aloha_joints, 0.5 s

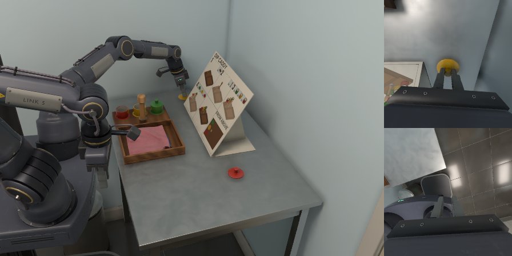R joints 25 -23 29 130 -9 71 10, 236 -227 272, 0 0 -100, -8 -100 0, 22. L joints 43 64 0 32 -4 59 -44, 574 629 30, 26 -1 -96, 1 100 0, 16. Torso joints 573. Base. Camera 325 -945 900, 15 81 -56, 99 -17 2
[0.742, 1.125, 0.005, 0.558, -0.077, 1.030, -0.772, 0.15, 0.438, -0.405, 0.505, 2.273, -0.163, 1.241, 0.167, 0.20, 0.573, 0.000, 0.000, 0.000]

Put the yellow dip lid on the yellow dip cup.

[0.746, 0.937, 0.015, 0.843, -0.082, 0.943, -0.809, 0.00, 0.438, -0.407, 0.503, 2.274, -0.162, 1.241, 0.165, 0.20, 0.573, 0.000, 0.000, 0.000]
